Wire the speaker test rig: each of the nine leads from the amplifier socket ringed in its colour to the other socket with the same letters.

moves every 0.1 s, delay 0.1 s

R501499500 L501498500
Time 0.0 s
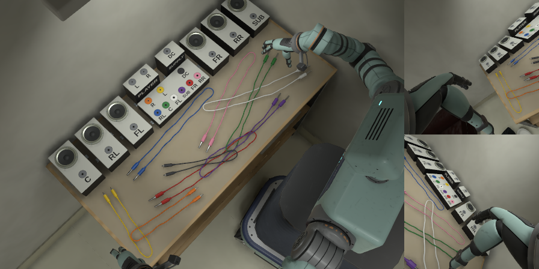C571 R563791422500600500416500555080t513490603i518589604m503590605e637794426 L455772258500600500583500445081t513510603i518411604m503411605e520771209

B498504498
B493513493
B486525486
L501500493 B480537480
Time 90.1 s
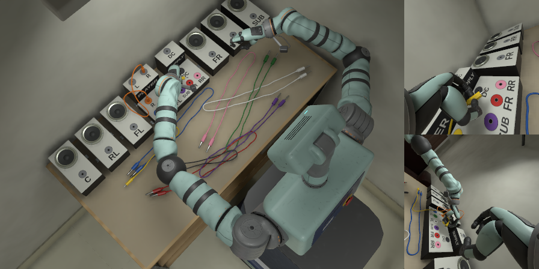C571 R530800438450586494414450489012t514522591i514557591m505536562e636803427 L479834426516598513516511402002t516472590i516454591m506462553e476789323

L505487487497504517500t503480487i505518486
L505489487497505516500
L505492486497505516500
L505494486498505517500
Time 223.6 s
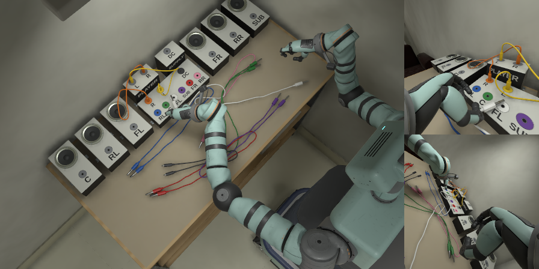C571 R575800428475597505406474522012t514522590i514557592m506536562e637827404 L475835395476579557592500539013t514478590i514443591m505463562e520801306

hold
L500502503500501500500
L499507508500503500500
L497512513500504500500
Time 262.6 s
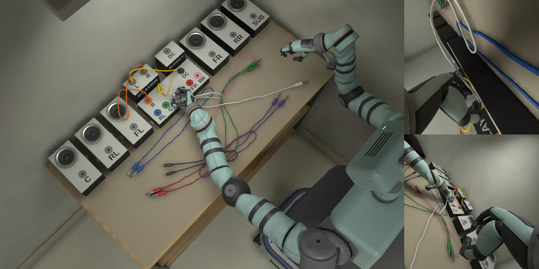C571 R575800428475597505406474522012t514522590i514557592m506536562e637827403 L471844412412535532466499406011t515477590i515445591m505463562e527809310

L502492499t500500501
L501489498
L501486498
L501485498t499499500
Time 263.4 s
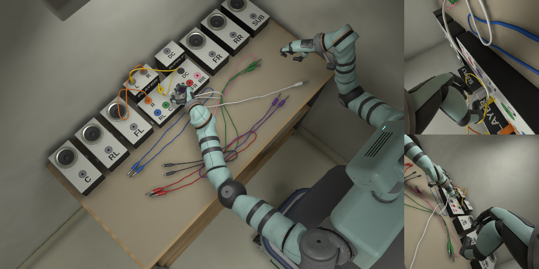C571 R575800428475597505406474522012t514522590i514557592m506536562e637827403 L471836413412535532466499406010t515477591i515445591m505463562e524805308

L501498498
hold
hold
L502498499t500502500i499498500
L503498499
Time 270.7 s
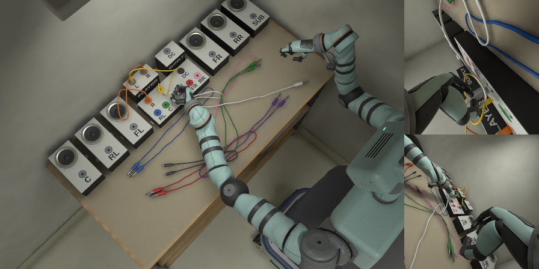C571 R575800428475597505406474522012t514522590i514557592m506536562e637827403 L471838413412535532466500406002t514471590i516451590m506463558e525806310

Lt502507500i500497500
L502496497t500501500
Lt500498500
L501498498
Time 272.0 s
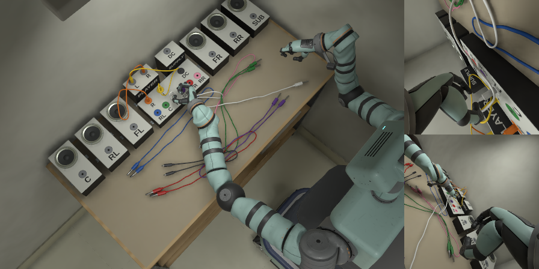C571 R575800428475597505406474522012t514522590i514557592m506536562e637827403 L475834412412535532466499406013t514478590i515443591m506464562e523806306

L528487496498497494500
L531488500497496490500
L534490503496495486500
L536490505495494484500
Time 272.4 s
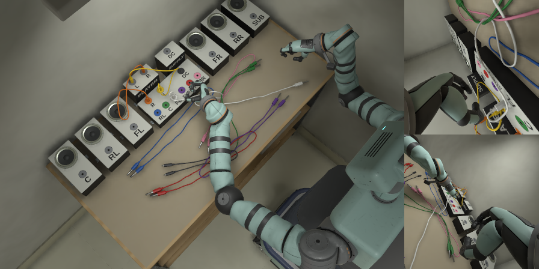C571 R575800428475597505406474522012t514522590i514557592m506536562e637827403 L487830411415546526470500405013t514478590i515443591m506464562e521807304

L536489506495494483500
L535490506496494482500e513490520
L535490505496493482500e514490520
L535490505496493483500e516491520
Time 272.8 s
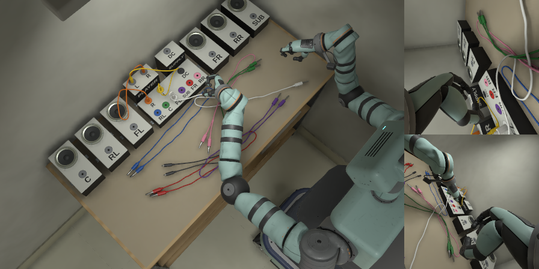C571 R575800428475597505406474522012t514522590i514557592m506536562e637827403 L503827414429568515479500402012t514478590i515443591m506464562e526805311

L535491506497494483500
L535494505498494483500
L534499504498494482500
L534503505498494482500
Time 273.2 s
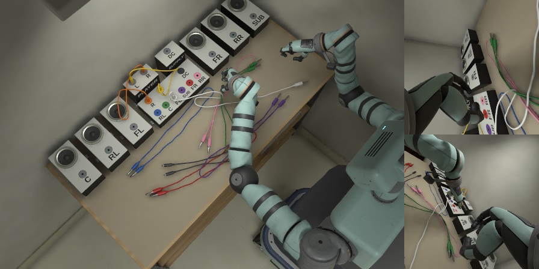C571 R575800428475597505406474522012t514522590i514557592m506536562e637827403 L519825417448585506489500401012t514478590i515443591m506464562e533802319

L534506505499493482500
L534508504500493483500
L534509504500494483500
L534508504500494482500
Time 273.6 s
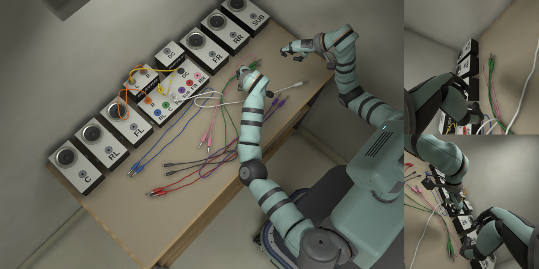C571 R575800428475597505406474522012t514522590i514557592m506536562e637827403 L535829419473596500499500400012t514478590i515443591m506464562e540802324

L534508504501494482500
L534509504501494483500
L533509504501494483500
L533509503502494482500e506503502
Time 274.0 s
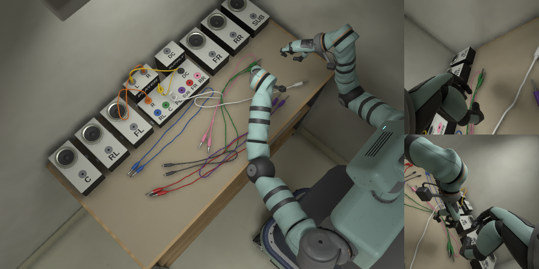C571 R575800428475597505406474522012t514522590i514557592m506536562e637827403 L551834422499600499508500400012t514478590i515443591m506464562e547805327

L534509503503494482500e500501500
L533509503503494483500e500501500
L534510503503494483500e502503500
L534510503504494482500e503504499
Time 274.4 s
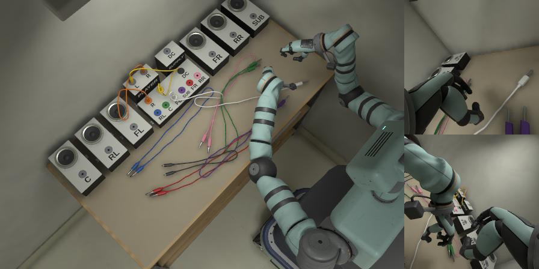C571 R575800428475597505406474522012t514522590i514557592m506536562e637827403 L567838425525597504518500402012t514478590i515443591m506464562e548806327

L534510503505494482500e503505499
L533510503505494483500e503505499
L532511503504494484500e504505500
L526508502504495486500e505504500
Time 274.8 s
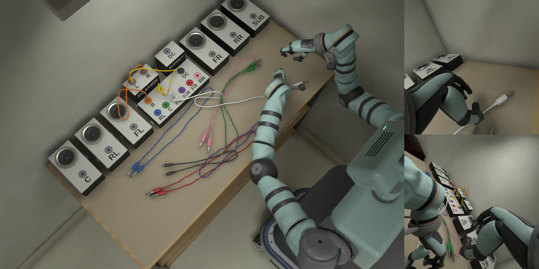C571 R575800428475597505406474522012t514522590i514557592m506536562e637827403 L583843427549586514527500404012t514478590i515443591m506464562e549808326

L518505500503497491500e505504500
L511502499502498495500e504502500
L505500498
hold
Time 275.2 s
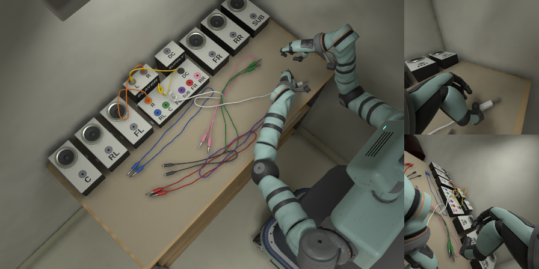C571 R575800428475597505406474522012t514522590i514557592m506536562e637827403 L590846428558579520532500405012t514478590i515443591m506464562e551810326

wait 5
L499498498
hold
hold
hold
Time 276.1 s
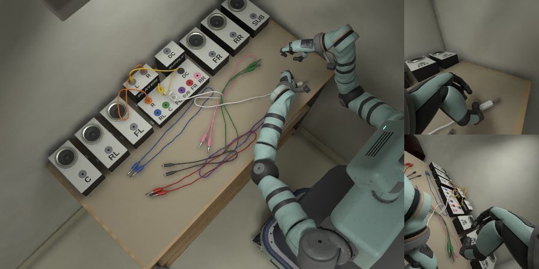C571 R575800428475597505406474522012t514522590i514557592m506536562e637827403 L590846428558579520532500405012t514478590i515443591m506464562e551810326

L504502500
L508507501e508498505
L512512502500499499500e510496506
L514516503e515496507
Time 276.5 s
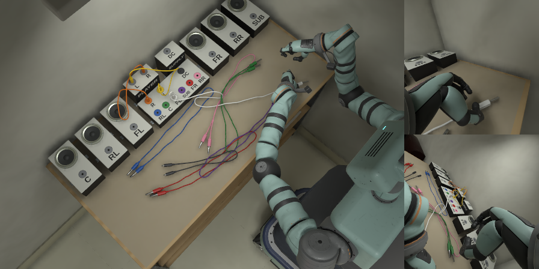C571 R575800428475597505406474522012t514522590i514557592m506536562e637827403 L592849429558579520532500405012t514478590i515443591m506464562e552810327

L511515502500499500500e515496507
L507514500e511497505
L503509499e507498503
L501504498e504498502
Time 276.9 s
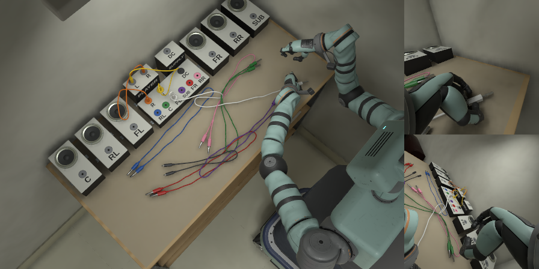C571 R575800428475597505406474522012t514522590i514557592m506536562e637827403 L597856431558579520533500406012t514478590i515443591m506464562e557808330

Le503499501
L500499497
hold
hold
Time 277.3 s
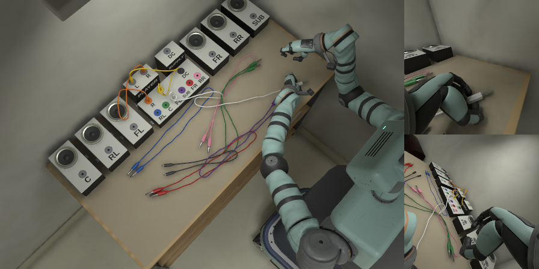C571 R575800428475597505406474522012t514522590i514557592m506536562e637827403 L597857431558579520533500406012t514478590i515443591m506464562e558808330

Lm499499501
Lt500497500i500504500
Lt500496500i500505500m500500501
Lt500496500
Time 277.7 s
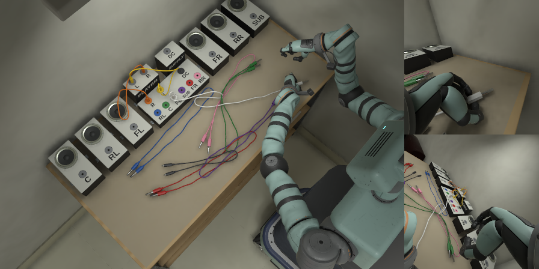C571 R575800428475597505406474522012t514522590i514557592m506536562e637827403 L596857431558579520533500406011t514477590i515444591m505463562e558808330

Lt500497500i500505500
Li500505500
Lt500498500
Lt500498500i500499500
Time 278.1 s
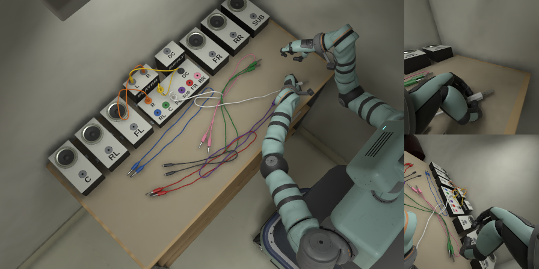C571 R575800428475597505406474522012t514522590i514557592m506536562e637827403 L596857431558579520533500406005t515473591i515450592m506464562e558808330

Lt500497498i501505497m500500499
Lt502489493i503513492m500500498
Lt502482488i504519486m500500497
Lt502481488i504518487m500500497
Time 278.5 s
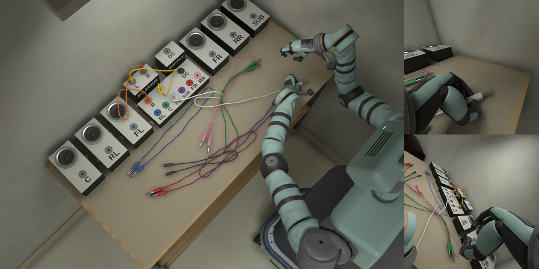C571 R575800428475597505406474522012t514522590i514557592m506536562e637827403 L596857431558579520533500406003t515473590i515451591m506464561e558808330

Lt502483491i504516490m500500497
Lt501488494i502513494m500500497
Lt501491495i502510495
Lm500500497
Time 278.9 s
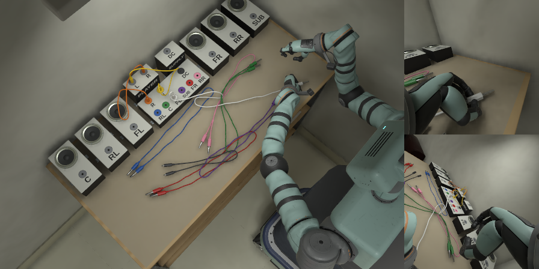C571 R575800428475597505406474522012t514522590i514557592m506536562e637827403 L596857431558579520533500406003t515472590i516451592m506464557e558808330

Li501510494
L501497498
L501496498m500500498
L501493498e498493502
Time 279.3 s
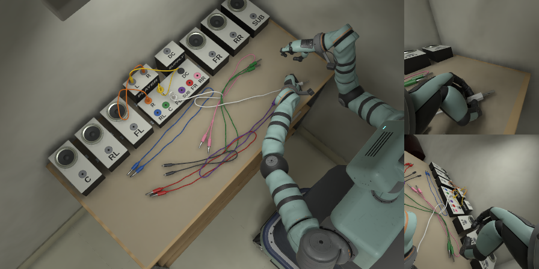C571 R575800428475597505406474522012t514522590i514557592m506536562e637827403 L597857431558579520533500406003t515473590i516451592m506464555e558808330

L501488498e495489503
L499482497500500501500e493491501
L492478494499500503500m500499499
L483476491498501505500
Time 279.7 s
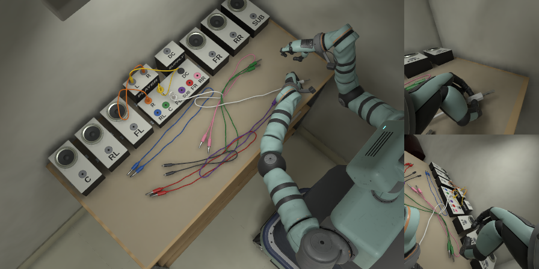C571 R575800428475597505406474522012t514522590i514557592m506536562e637827403 L596852431557580520533500406003t515473590i516451592m506464554e556804331

L472477487498502507500
L463478483497502510500t501490495
L458479481496502512500t501488494i502512493
L456479480496502512500t502486492i503514491
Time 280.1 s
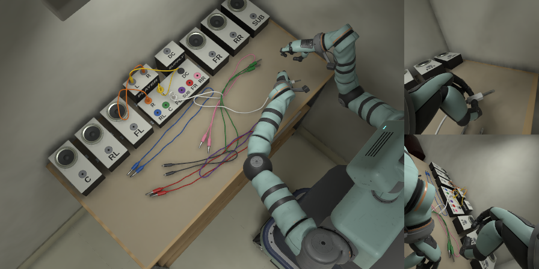C571 R575800428475597505406474522012t514522590i514557592m506536562e637827403 L582843425547587516531500405003t515473590i516451592m506463553e543798327

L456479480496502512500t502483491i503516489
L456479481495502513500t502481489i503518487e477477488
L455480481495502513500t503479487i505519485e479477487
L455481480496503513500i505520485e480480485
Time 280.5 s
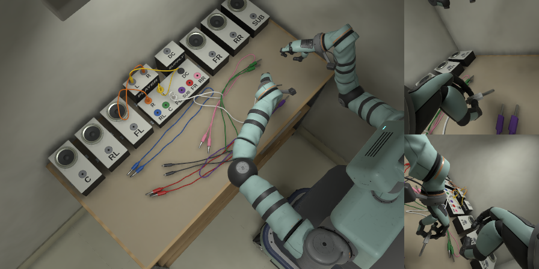C571 R575800428475597505406474522012t514522590i514557592m506536562e637827403 L562835417530595509529500404003t515473590i515451592m506463553e531789321

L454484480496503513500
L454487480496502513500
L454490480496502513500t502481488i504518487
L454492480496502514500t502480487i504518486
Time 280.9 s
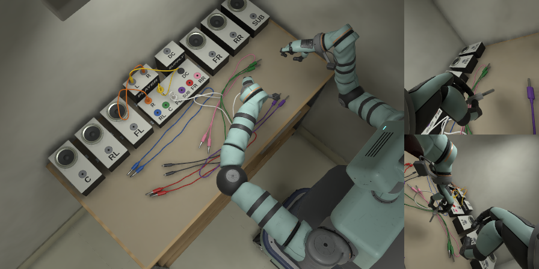C571 R575800428475597505406474522012t514522590i514557592m506536562e637827403 L541829408511599503525500403003t515473591i515452592m506463553e522781314

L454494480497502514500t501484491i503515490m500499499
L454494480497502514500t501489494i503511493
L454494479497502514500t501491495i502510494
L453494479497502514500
